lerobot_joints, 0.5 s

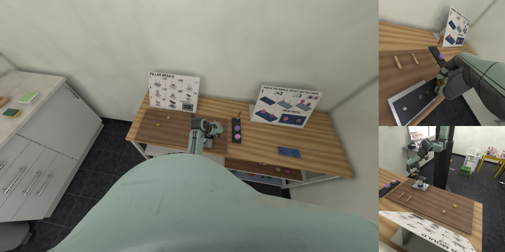R joints 19 2 103 -31 -85 56, 498 -244 151, 1 0 -100, 21 -98 0, 18, tips 19 38 149, 31 75 150, 8 75 150, -13 52 68. Torso joints 834. Camera 97 -13 979, 51 -10 -86, -19 -98 0
{"j1.pos": 18.9, "j2.pos": 2.4, "j3.pos": 103.3, "j4.pos": -31.2, "j5.pos": -85.0, "j6.pos": 56.2, "grip.pos": 16, "thumb_x.pos": 19.4, "thumb_y.pos": 37.8, "thumb_z.pos": 148.6, "index_x.pos": 30.9, "index_y.pos": 75.5, "index_z.pos": 150.0, "middle_x.pos": 7.8, "middle_y.pos": 74.8, "middle_z.pos": 149.7, "ring_x.pos": -13.3, "ring_y.pos": 51.7, "ring_z.pos": 67.9, "t1.pos": 833.8}

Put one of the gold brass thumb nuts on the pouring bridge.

{"j1.pos": 15.7, "j2.pos": 9.9, "j3.pos": 94.0, "j4.pos": -37.5, "j5.pos": -100.4, "j6.pos": 80.5, "grip.pos": 3, "thumb_x.pos": 21.3, "thumb_y.pos": 52.4, "thumb_z.pos": 144.6, "index_x.pos": 29.8, "index_y.pos": 67.6, "index_z.pos": 147.1, "middle_x.pos": 8.1, "middle_y.pos": 66.9, "middle_z.pos": 146.6, "ring_x.pos": -13.3, "ring_y.pos": 51.8, "ring_z.pos": 67.9, "t1.pos": 833.8}
